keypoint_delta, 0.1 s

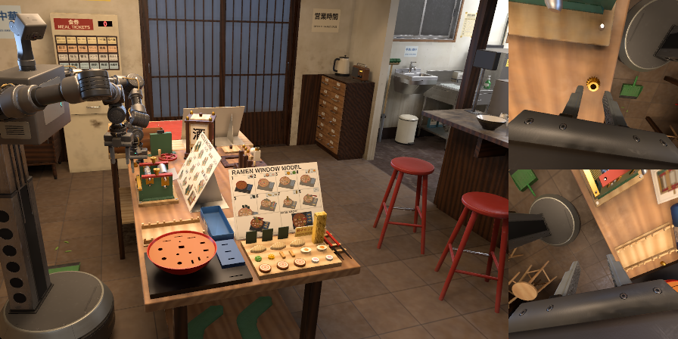R -544 659 1646, -1 100 1, 100 1 5, 49. L -596 880 2070, 0 100 0, -98 0 -20, 36. Base. Camera 941, 2 38 93, 100 -4 0

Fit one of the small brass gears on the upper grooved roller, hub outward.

R500500499 L499507499500501500500501500 B500500500
